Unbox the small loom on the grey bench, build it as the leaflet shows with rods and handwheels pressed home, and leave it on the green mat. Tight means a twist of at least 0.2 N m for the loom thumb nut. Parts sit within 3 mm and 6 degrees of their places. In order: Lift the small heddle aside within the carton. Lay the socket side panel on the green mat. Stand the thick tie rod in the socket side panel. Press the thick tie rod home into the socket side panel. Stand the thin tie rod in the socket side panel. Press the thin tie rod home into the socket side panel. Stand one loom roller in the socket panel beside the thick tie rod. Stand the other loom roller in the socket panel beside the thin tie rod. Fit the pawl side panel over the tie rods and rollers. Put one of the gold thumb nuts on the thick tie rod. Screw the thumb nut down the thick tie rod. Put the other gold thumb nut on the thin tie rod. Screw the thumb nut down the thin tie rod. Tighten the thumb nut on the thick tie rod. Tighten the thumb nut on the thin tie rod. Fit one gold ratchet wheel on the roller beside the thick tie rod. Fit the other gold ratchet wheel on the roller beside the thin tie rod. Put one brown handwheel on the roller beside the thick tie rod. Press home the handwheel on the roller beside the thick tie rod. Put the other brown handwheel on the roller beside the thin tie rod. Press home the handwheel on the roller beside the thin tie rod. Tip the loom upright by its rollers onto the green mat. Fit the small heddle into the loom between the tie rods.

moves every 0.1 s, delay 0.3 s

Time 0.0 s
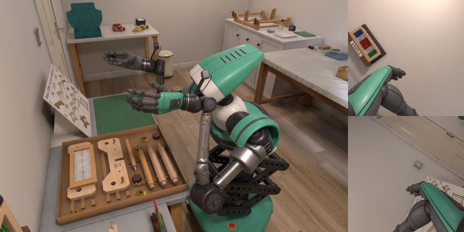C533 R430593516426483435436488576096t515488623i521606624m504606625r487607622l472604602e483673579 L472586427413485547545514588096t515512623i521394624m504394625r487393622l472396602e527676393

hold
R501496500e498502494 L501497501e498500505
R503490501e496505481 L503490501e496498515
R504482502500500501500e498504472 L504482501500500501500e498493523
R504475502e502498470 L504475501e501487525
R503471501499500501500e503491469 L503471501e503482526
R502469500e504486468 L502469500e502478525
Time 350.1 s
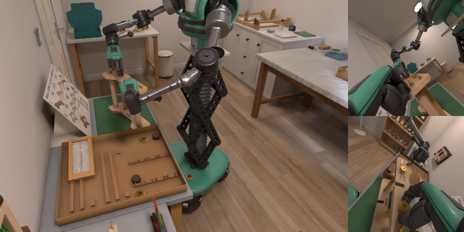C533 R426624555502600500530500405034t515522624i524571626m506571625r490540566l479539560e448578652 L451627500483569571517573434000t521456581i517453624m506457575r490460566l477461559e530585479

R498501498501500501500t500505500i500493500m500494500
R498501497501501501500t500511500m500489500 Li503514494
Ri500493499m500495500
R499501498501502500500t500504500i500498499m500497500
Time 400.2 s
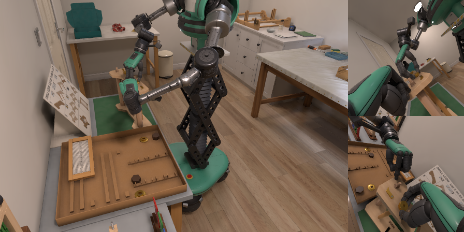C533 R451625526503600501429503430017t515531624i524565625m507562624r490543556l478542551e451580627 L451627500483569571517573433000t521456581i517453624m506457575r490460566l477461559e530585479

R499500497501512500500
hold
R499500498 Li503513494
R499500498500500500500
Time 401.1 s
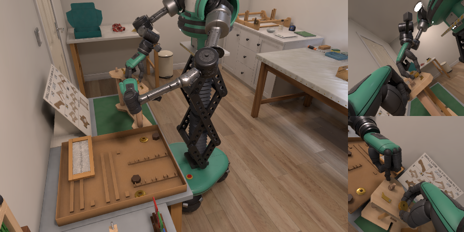C533 R452625526502600501414503450017t515531624i524565625m507562624r490543556l478542551e453581621 L451627500483569571517573433000t521457581i517454624m506457575r490460566l477461559e530585479

R498499497501489499500t504524491i498487496m499491496
R498499497500491500500t501508498i499495499m500497499
Rt499500500i500501500m500501500 L502511501
R499500497500498500500t499500500i500502500m501502500 Li500512495
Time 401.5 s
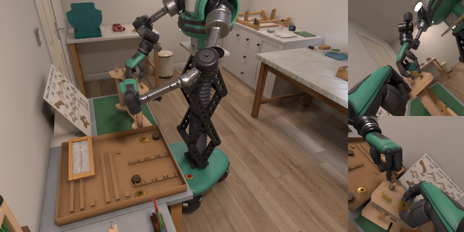C533 R452625526503600502417503444017t515531624i523565625m506561624r490543556l478542551e452581622 L451627500483569571517573433000t521456581i519453625m506457575r490460566l477461559e530585479

Rt500500499i500503500m500502500
Rt500500499i500503500m500502500
Rt501496499i500505500m500506500r500499501l500499501
R499500499t501495500m500507500r500500503l500500503
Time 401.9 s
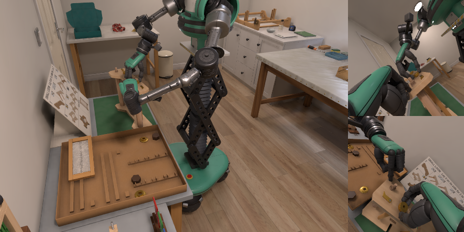C533 R451624526502600501420503441024t514526624i523567625m507564625r490543556l478542551e452580623 L451628500483569571517573434000t521456581i520452625m506457575r490460566l477461559e530585479

Rt502496500i500502500r500499504l500499504
Rt501499500r500498507l501497504
Rl501498505
Rr500499505
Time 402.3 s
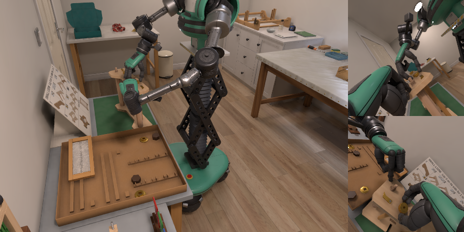C533 R451624525503600501420503440034t515522624i523572625m506570625r490542559l478541554e452580623 L451628500483569571517573434000t521456581i520452625m506457575r490460566l477461559e530585479

Rt500500501m500500501r500500502
Rr500500501l500500501
Rr500500501 Li500513494
hold
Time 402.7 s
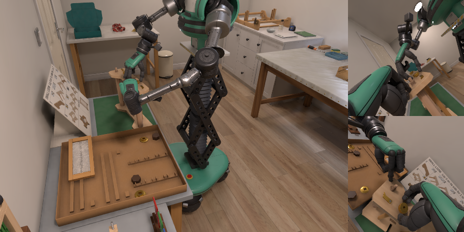C533 R451624526503600502420503440035t515522624i523571625m506571625r490540565l479539559e452580623 L451628500483569571517573434000t521456581i520452625m506457575r490460566l477461559e530585479

R499501501500495499500
R499502502500486499500 Li502514493
R499502502499470499500
R499502501499455499500e488488525 Li504516493
R498501500499448499500 Li503515494
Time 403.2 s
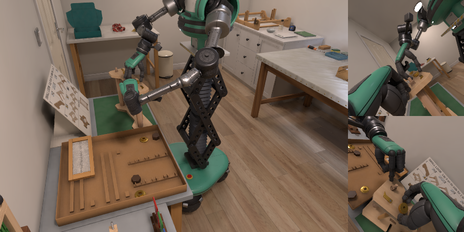C533 R452624526503600502423503437035t515522625i523571625m506571626r490540566l478539559e451580625 L451628500483569571517573434000t521456581i517450625m506457575r490460566l477461559e530585479

R498501499498448499500t499500500
R498502499498450498500t498500500e493485504 L500511500i505517492
R497502499498451498500 Li504516493
R497502499498451498500e500493483 L501511500i503515494
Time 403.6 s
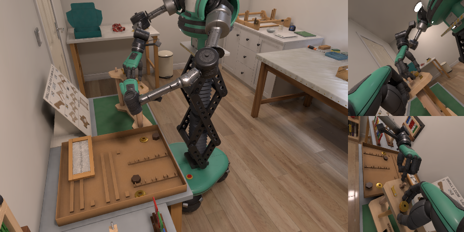C533 R452625526502600503473503404034t516522625i523571625m506571626r490540566l478539559e447575633 L451628500483569571517573434000t521456581i517451625m506457575r490460566l477461559e530585479

R498501498498449498500
R498501498498459499500t498499499 Li504516493
R500501498499477499500
Li504516493
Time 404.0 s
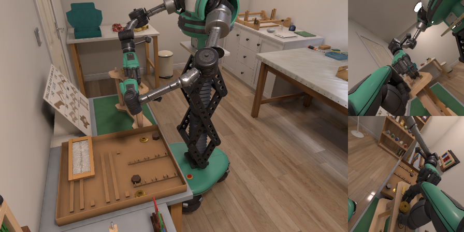C533 R451625527503600502540501408033t516523625i523571625m506571626r490540566l478539559e447572627 L451628500483569571517573433000t521456581i517451625m506457575r490460566l477461559e530585479

Rt501500501 Li504517493
Rt501500501
Li505518492
hold
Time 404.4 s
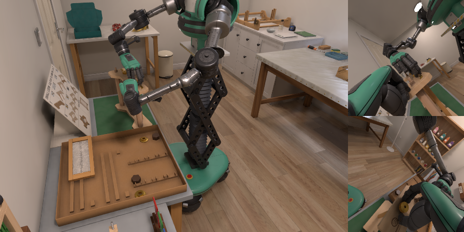C533 R452625526503600501565499424034t514522624i523571625m506571626r490540566l478539559e448572623 L451628500483568571517573434000t521456581i517450625m506457575r490460566l477461559e530585479

R497501498
R496501497
hold
hold
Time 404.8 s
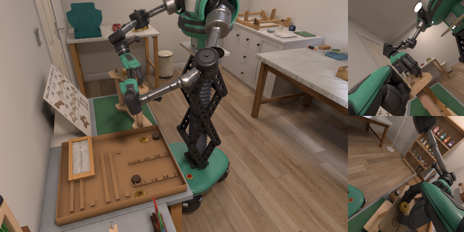C533 R452625526503600501565499424034t515522625i523571625m506571626r490540566l478539559e448572623 L451628500483568571517573434000t521456581i517452625m506457575r490460566l477461559e530585479

hold
R499501498t500503500i500498501m500497500
R500501498t500509500i500493500m500491500
Rt500506500i500489500m500494500 Li505518492
R499501498501501501500t500505500i500493500m500494500
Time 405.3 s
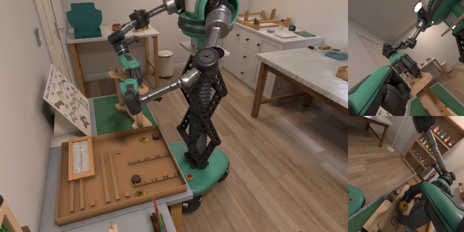C533 R451625526503600501565499424034t515522625i523571625m506571626r490540566l478539559e448572622 L451628500483568571517573434000t521456581i517451625m506457575r490460566l477461559e530585479

R499501499501507501500t500502499i500499499m500498499
R499502499500513500500t501515495i499495497m500494497r500500498l501500499
R499501499500517500500t503528490i498489496m499489495r500500497l501500497
R499501499500517500500i498488496m499488495r500500497e495496513 L501511500
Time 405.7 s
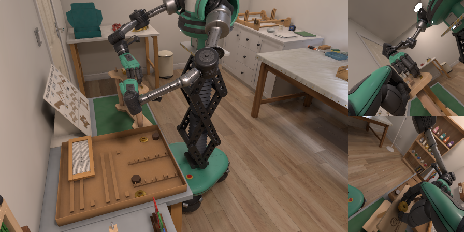C533 R451624526502600502564500423022t515527625i524564626m506564626r490540566l478539559e448572623 L451628500483568571517573434000t521456581i517452625m506457575r490460566l477461559e530585479

R499500498500517500500t504523492m499489496r500500497l501500497
R499500498501517500500r500500497
R499501498501518500500t505522492r500500497l501501498
R499501498500518501500r500500497l500500498
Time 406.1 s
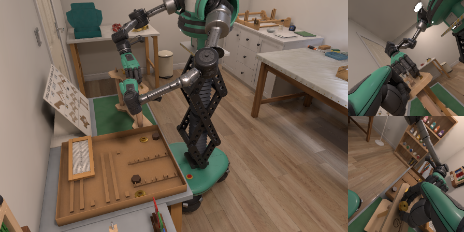C533 R451625526502600501544500410018t513531624i524565625m506562625r490540563l479539556e446571628 L451628500483569571517573434000t521456581i517453624m506457575r490460566l477461559e530585479

R499500499500517501500 L501511500
R500500499500516500500r500501497l500500498
R499501498500511500500
hold
